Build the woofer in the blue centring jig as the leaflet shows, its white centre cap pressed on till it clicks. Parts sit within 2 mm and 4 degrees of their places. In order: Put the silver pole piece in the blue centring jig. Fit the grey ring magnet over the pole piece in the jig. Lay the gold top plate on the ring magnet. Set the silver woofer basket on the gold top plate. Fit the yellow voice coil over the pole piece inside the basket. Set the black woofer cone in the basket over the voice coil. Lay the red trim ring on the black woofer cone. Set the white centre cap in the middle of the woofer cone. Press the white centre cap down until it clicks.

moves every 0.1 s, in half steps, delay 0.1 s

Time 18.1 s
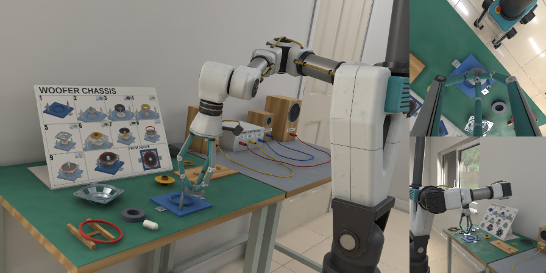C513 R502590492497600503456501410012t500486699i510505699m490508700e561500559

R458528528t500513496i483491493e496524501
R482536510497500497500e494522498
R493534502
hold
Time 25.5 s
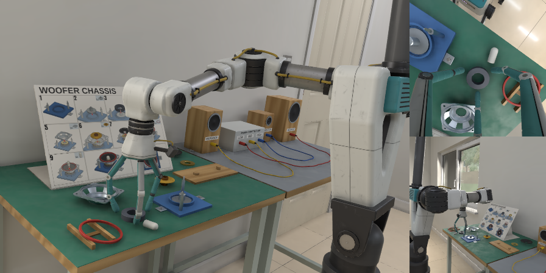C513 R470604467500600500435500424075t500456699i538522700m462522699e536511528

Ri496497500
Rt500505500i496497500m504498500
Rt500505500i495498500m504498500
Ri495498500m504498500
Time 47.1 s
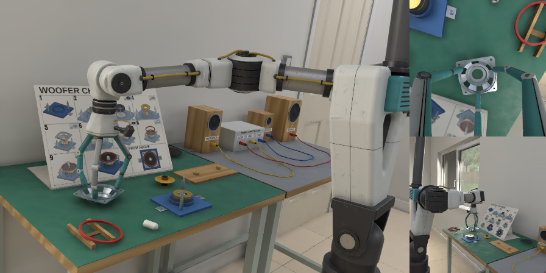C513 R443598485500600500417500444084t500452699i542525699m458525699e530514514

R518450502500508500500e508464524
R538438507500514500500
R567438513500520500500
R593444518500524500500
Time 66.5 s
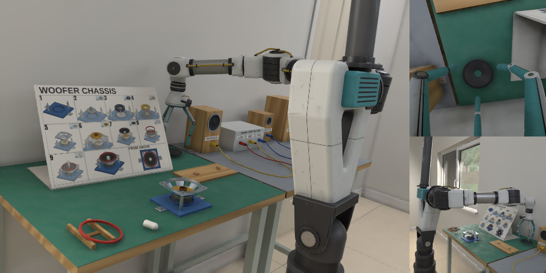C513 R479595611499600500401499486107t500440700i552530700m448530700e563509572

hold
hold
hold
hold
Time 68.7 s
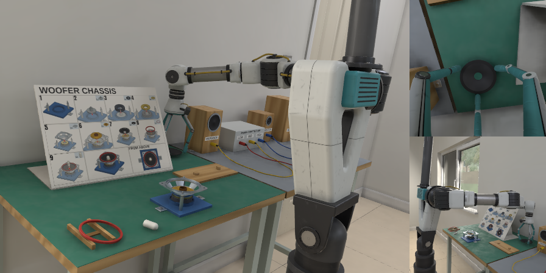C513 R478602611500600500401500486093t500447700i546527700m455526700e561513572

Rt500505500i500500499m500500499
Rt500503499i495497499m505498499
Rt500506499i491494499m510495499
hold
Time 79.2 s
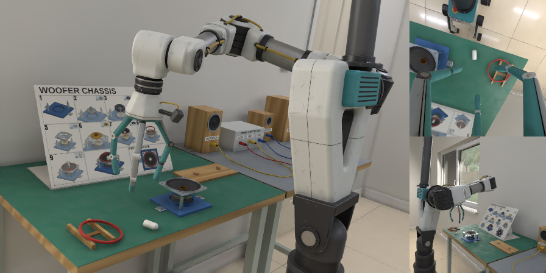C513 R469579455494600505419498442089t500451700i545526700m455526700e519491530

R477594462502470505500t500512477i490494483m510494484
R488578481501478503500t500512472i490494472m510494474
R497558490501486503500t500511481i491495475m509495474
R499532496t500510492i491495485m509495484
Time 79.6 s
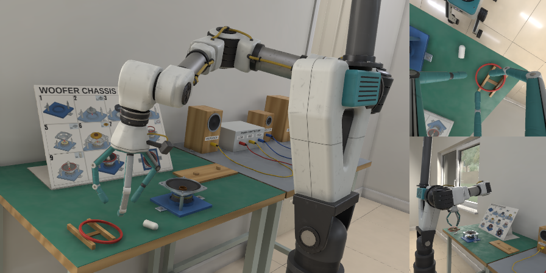C513 R464595448491599506430498428054t500468676i529517682m470517683e514500522

Ri491495495m509495494
Rt500505500i495497499m505497499
R503500499t500505500i496497500m505497500
Rt500501500i499499500m501499500
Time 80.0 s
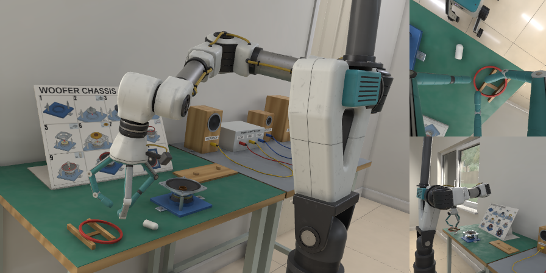C513 R464599447490599505432498426031t500478668i519511667m481511668e513502521

Rt500503498i496498498m504498498
R501498498t500501500i498499500m502499500
R501500498500498500500t500502499i499499499m502499499
R500512500502496501500t500504499i497498499m504498499
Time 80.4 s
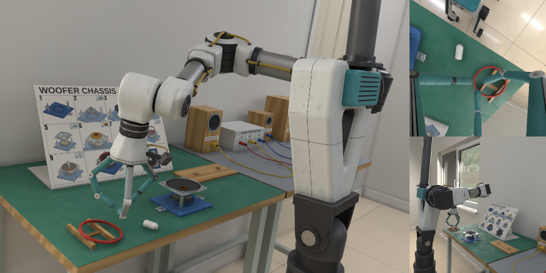C513 R464599448490599505432497426023t500482666i516509666m484509667e513503522

R497526501502492501500t500501500i499500500m501499500
R495546502t500502499i496498499m503498499e495520496
R495558502501496503500t500498502i501501502m498501502
R495556502t500498501m498501501
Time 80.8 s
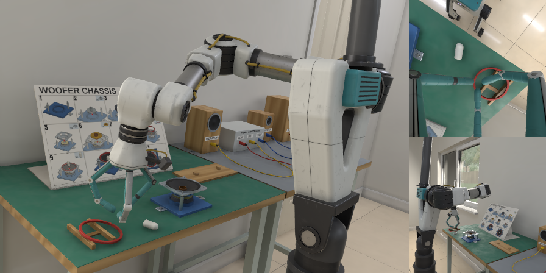C513 R464603448490599506435498424018t500484666i514508666m487508666e513504521

R497544501
R498526499
hold
R500504500
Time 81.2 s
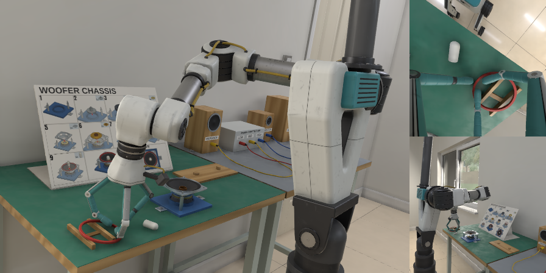C513 R463611449489599506435498424022t500483667i515509668m485509667e512509520

hold
Rt500503500i497498500m502499500
Rt500505500i496497500m504498500
Ri496497500m504498500
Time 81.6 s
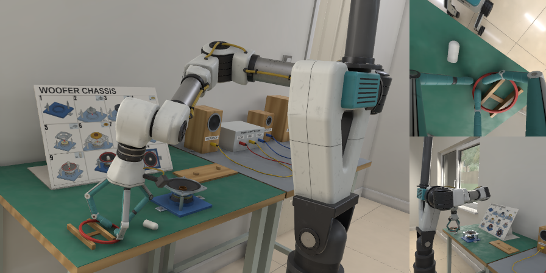C513 R463612449489599506435497424021t500483667i514508668m485508667e512509520

Rt500505500i495497500m504498500
Rt500505500i495498500m504498500
Rt500505500i495498500m504498500
Rt500499500i495497500m504497500
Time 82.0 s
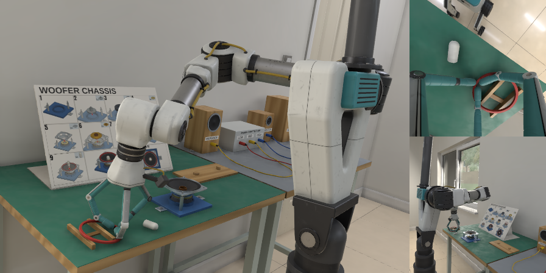C513 R463612449489599506435497424008t500490667i508505668m490506667e512509520

Rm504497500
Ri496497500m504497500
Rt500501500i499499499m501499500
R501500498t500504498i497498497m503499498
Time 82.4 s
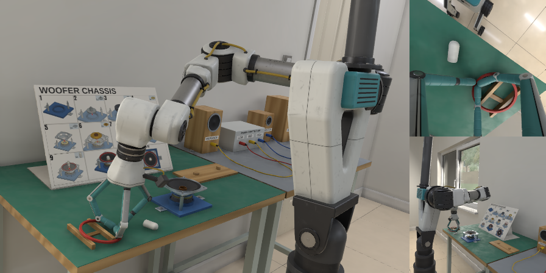C513 R463612449489599506435497424003t500488668i504503669m494503668e512509520

Rt500505497i495497495m504498496
Ri495496496
Rm504497497
Rt500503499i495497497m505498498
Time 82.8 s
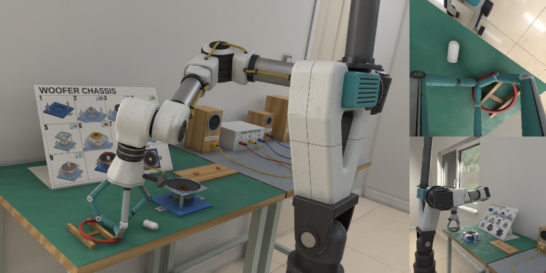C513 R463612449489599506435497424000t500491666i504502667m494503666e512509520

hold
hold
R501484498
R503468499
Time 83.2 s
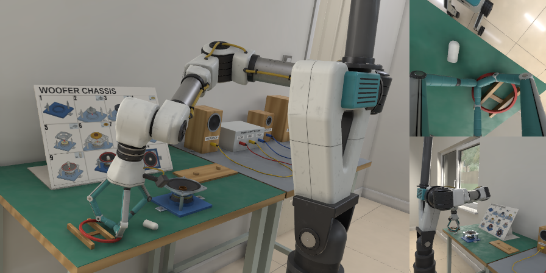C513 R463612449489599506435497424000t500491666i504502667m495503667e512509520

R508444507501500498500
R516432520501500496500
R535428546501500492500
R551434571501500492500e541452570
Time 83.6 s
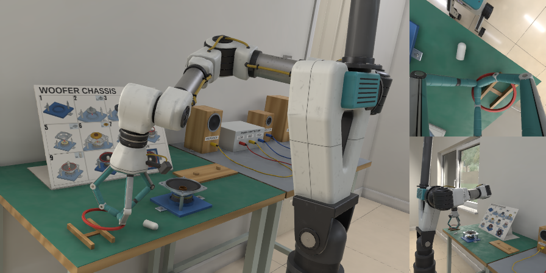C513 R464603451490599506435498424000t500491666i504502667m495503667e513505522

R566444589501500490500e553456584
R576456599501500490500e562462589
R579468602501500490500e569470592
R580476604501500490500e575474590
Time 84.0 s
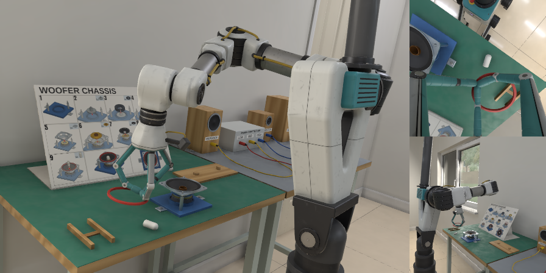C513 R477594468496600507435502424000t500491666i504502667m495503667e524496540

R579484606501500490500e580480587
R579488606503500491500
R579494606503500491500
R580498604504500489500
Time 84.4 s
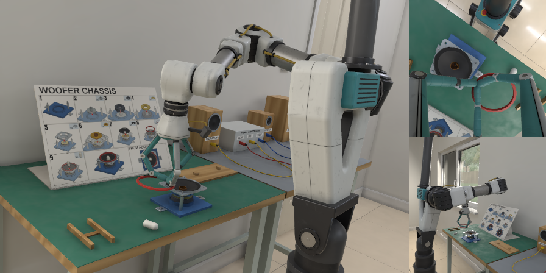C513 R491592486501600507436506424000t500491666i504502667m495503667e539493554

R574504596502500488500
R564510584501502490500e578502555
R547518561e558508539
R529522538e534510523
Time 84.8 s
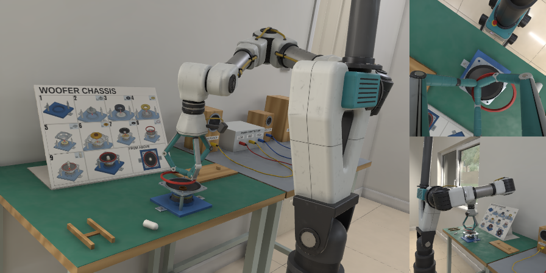C513 R503593502506600508436510424000t500491666i504502667m495503667e553493565

R514518515
R505510504503500499500
hold
R499498496
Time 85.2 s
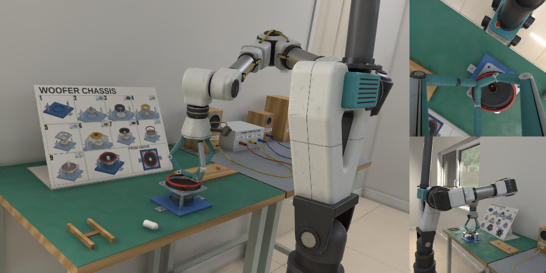C513 R505596504507599508436511424000t500491666i504502667m495503667e554494566

hold
hold
R499500497
R501502496497500503500
R501506496
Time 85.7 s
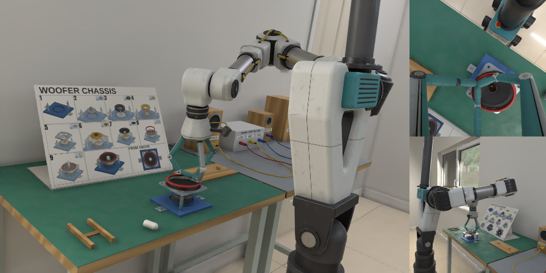C513 R505596504507599509436511424000t500491666i504502667m495503667e554494565

R501508496
R501508498
R499508496
R501506498
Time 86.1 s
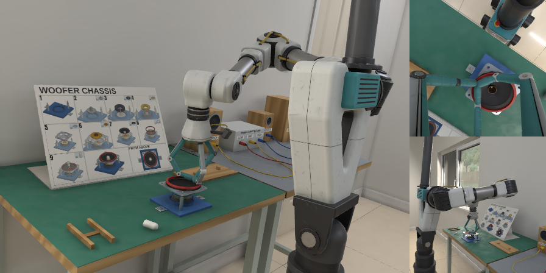C513 R505597504505600507435509424000t500491666i504502667m495503667e555496566

hold
hold
hold
Ri496497498m504498498
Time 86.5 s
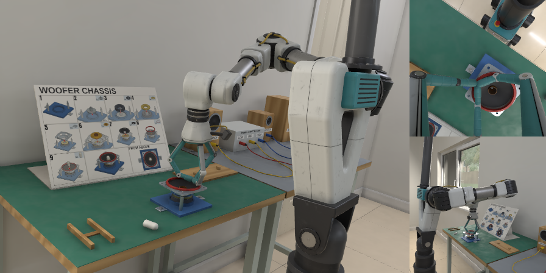C513 R505598504506600507435509424000t500491666i504502667m495503667e554496566

Rt500501500i499499500m501499500
Rt500499500i501500500m499500500
Rt500498500i501501500m499501500
Rt500497500i502501500m498501500
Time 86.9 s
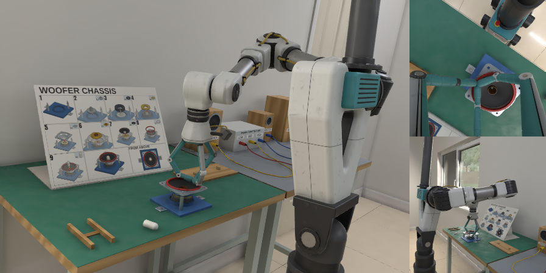C513 R505598504506600507435509424002t500491666i505503668m494503667e554496566

Rt500496500i504503500m496503500
Rt500496501i507504500m495503500
Rt500498501m496503500
hold
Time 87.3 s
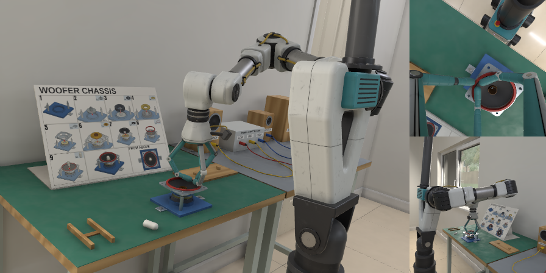C513 R505598504506600507435509424013t500486667i510506668m489506667e555496566

hold
R499496496
R499486496
R499472496
R501454498
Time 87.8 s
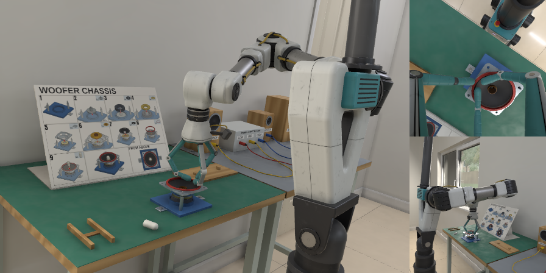C513 R504597504505600507435509424015t500486667i512507668m488507667e554496566

R501442498
R501440498
R501448496
R501466498
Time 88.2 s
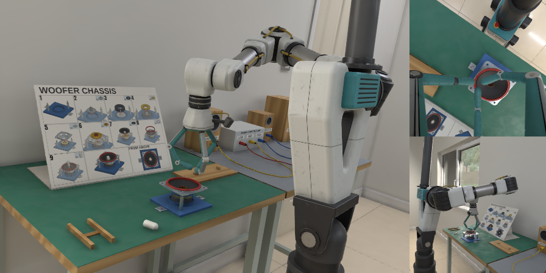C513 R505588504505600507435509424015t500486667i512507668m488507667e556491566

hold
hold
hold
Rt500499501m499500501
Rt500490511i508504510m492505511
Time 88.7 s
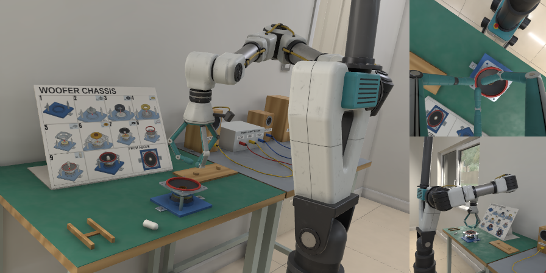C513 R505586504505600507435509424015t500486667i512507668m488507667e557489566

Rt500465527i529517527m471517527
Rt500438530i554531531m446531531
Rt500439518i559534518m441534518
hold
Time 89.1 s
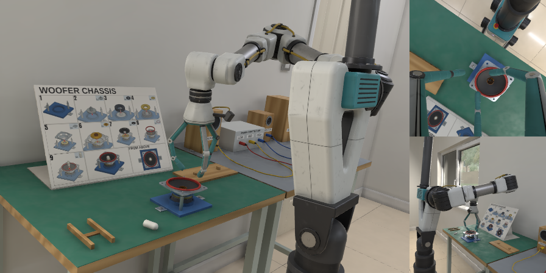C513 R505586504505600507435509424090t500447696i544525696m457525696e557489566

Rt500481499i517510499m483510499
Ri505503499m495503499
hold
R500496494500496500500t500503500i498499500m503498500
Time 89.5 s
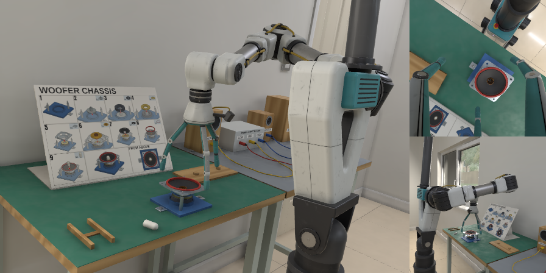C513 R505586504506600507435509424175t500404700i583548700m416548700e557489566

R493490483505484498500t500509500i493496500m507496500e482484485
R488484466508470494500t500511500i490494500m510494500
R477484445513450492500t500511500i490494500m509495500
R470486428518436491500t500511500i490494500m509495500
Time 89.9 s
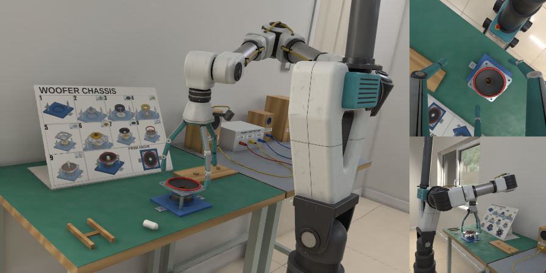C513 R504585502506599509442511420162t500413700i576544700m424544700e554487564

R468490417522424493500t500511500i490494500m509495500
R468494410524422493500t500511500i490494500m509495500
R470498411525420496500t500511500i490494500m509495500
R472500412524420498500t500511500i490494500m510494500e420486402
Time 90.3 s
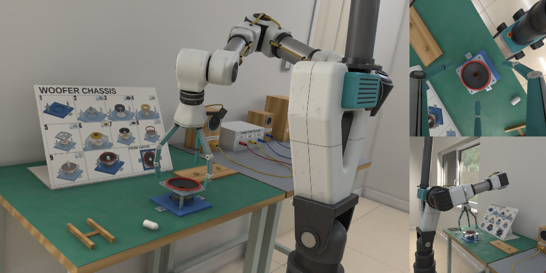C513 R499583491504597523478523405134t500427700i563536700m436537700e538484550

R473504414525420502500t500511500i490494500m510494500e431484402
R473506414524420504500t500511500i490494500m510494500
R475510415523420508500t500511500i490494500m510494500
R474514417522420510500t500511500i490494500m510494500
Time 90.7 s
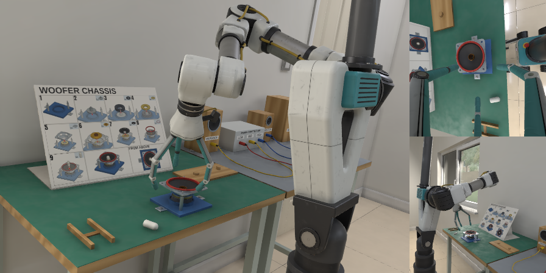C513 R493583477490593536523537410104t500442700i550529700m448530700e524482532

R475518419521420514500t500511500i490494500m510494500
R476524422520420515500t500512500i490494500m510494500
R480534429517422517500t500512500i489494500m510494500
R484544442513426517500t500512500i489494500m511494500e478526465
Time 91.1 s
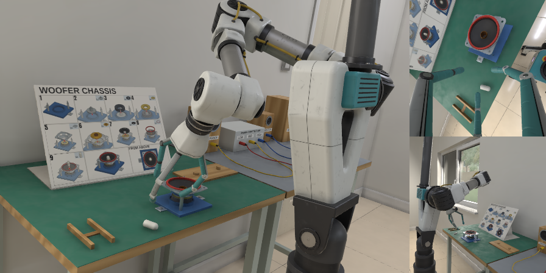C513 R487586464467587538557550435075t500457700i538521700m461522700e517481518

R490546461510442514500t500513500i489494500m511494500
R497542478505460510500t500513500i489494500m511494500e487570519
R499526491t500506500i495497500m511494500e491560525
R501514496499492502500t500505500i495497500m505497500e496546524
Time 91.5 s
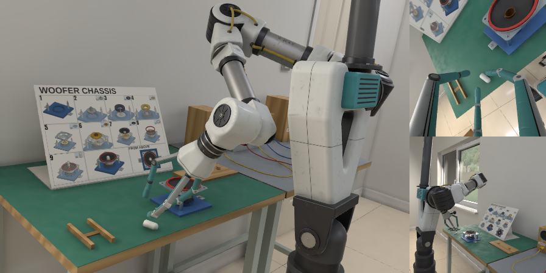C513 R483593455448580528572559463042t500474700i524514700m474515700e513486513

Rt500503499i498499499m502499499
Rt500508498i492496498m506497498
Rt500500499i499499500m501499500
Rt500498501
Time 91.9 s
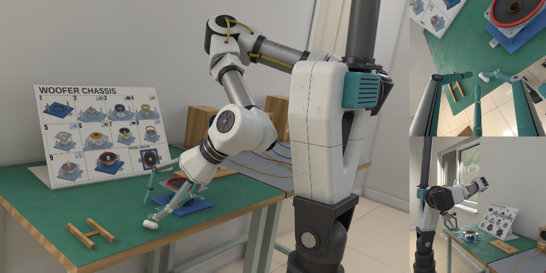C513 R483595455446580526572560466029t500480699i518510699m481511699e513492516

Rm498501501
R501502498
R500514500e497532508
R500528500e495560520
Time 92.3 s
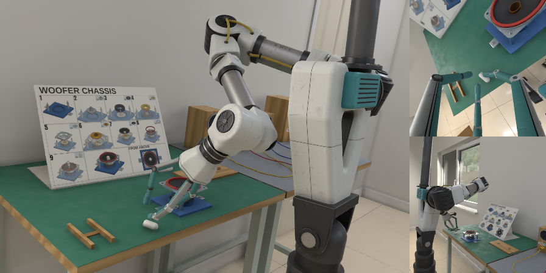C513 R483595455446580526572560465030t500478700i518510699m482511700e513492516

R500540500e495582521
R501542498e497588520
R501534498e499564510
R501520496e500536506
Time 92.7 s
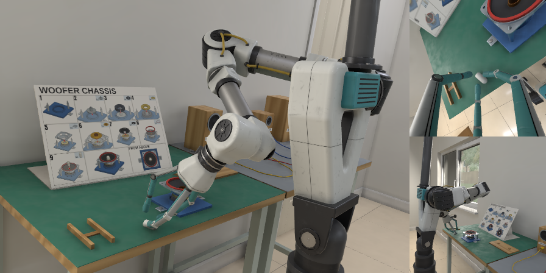C513 R483601455446580526572560465030t500478700i518510699m482511700e512506519

R501510498
hold
hold
R501498498t500504500i498499500m502499500
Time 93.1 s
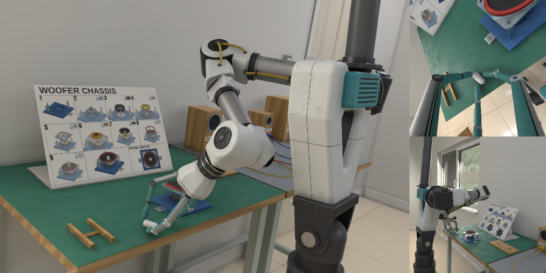C513 R483603455446580526572560465030t500478700i518510699m482511699e512508519

Rt500506500i496498500m504498500
Rt500506500i496498500m504498500
Rt500506500i496498500m504498500
Rt500506500i496498500m504498500
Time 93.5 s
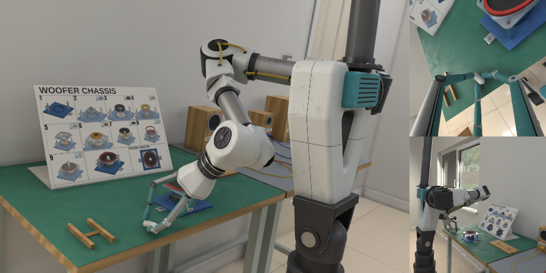C513 R483603455446580526572560465019t500486700i514508700m486508700e512508519

Rt500501499i496498500m504497500
Rt500503499i497499499m503498499
Rt500508497i492496497m508496497
Rt500509497i490495496m510495496
hold
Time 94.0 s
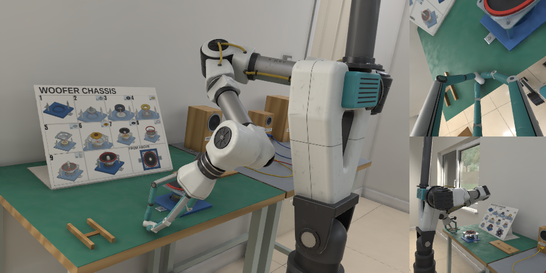C513 R483603455446580526572560465016t500488699i513507700m487507700e512508519

Rt500506499
Rt500505499m510496497
Rm510497497
hold
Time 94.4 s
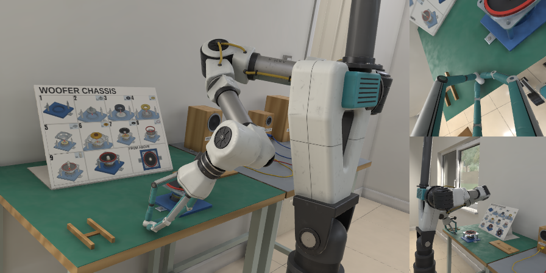C513 R483603455446580526572560465013t500490699i513506699m487506699e512508519

hold
R501484498499500497500
R499464502497500490500i490497497
R498436516487502470500i489497496m511497496
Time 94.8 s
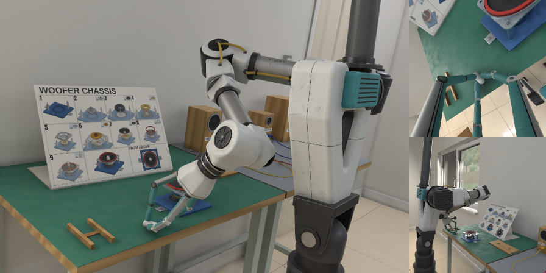C513 R483603455446580526572560465013t500490699i513506699m488507699e512507520

R498416535477502450500t500504499i487496496m512496496
R503410565468500434500
R508416587463500425500m513496496e606466645
R514432605460500420500i487497496e602496627
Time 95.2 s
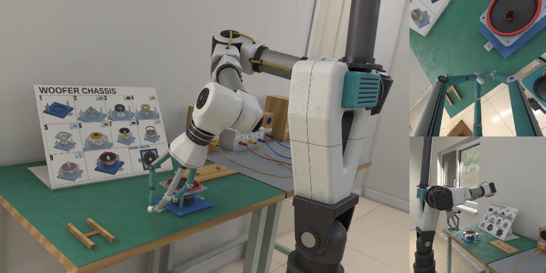C513 R484592460467593517584537460012t500491699i512506699m488507699e521499535

R516450612459500418500
R519468617459500418500t500503499m513497496
R520482617459498418500
R520496611463498424500i488497496
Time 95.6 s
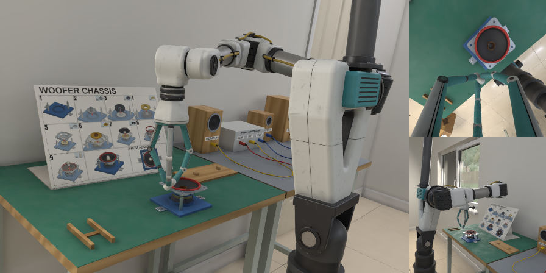C513 R489583478512599494589486456012t500492699i512507699m488507699e536501554

R519508598467498431500m512497496
R514522569476498447500t500502500i487498496
R510528539485500465500m513497496e485542488
R505522517
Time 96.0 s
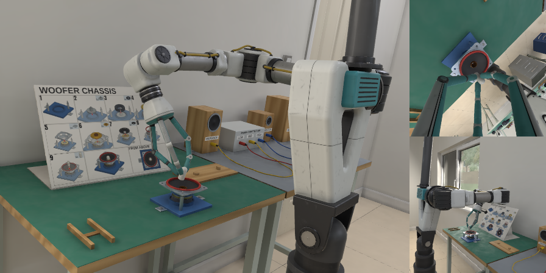C513 R495583494550583475575444464012t500492699i512507699m488507699e538511556

R503512503498500493500t500502499
hold
hold
R501498498t500501500
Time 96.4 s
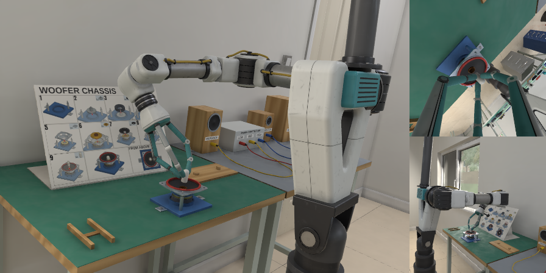C513 R496585496557577472570437466012t500492699i512507699m488507699e537514555

hold
hold
hold
R501498498t500502499
hold
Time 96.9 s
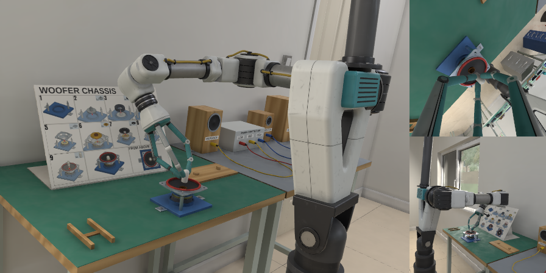C513 R496585496557578472570437466012t500491699i512507699m488507699e537514555

hold
R500500500501500503500
R500502500502500505500
R500506500
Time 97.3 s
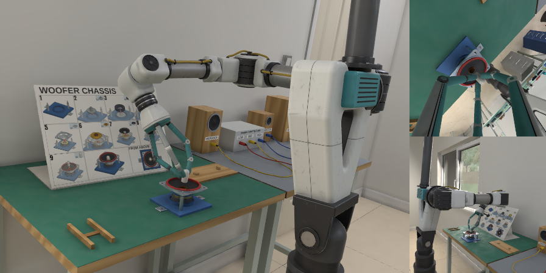C513 R496585497556578473570437466012t500491699i512507699m488507699e537514556

R500508500502500505500
R501512498
R501512498
R501512498
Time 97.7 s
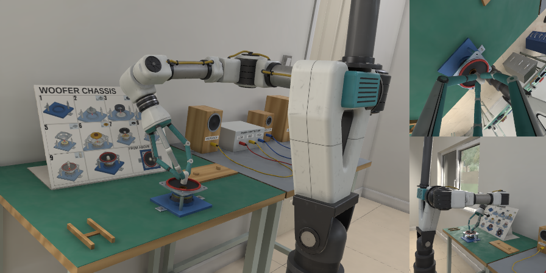C513 R496587497554580473572440465012t500491699i512507699m488507699e538514556

R499510497
R499510497
R501510496
R501512496
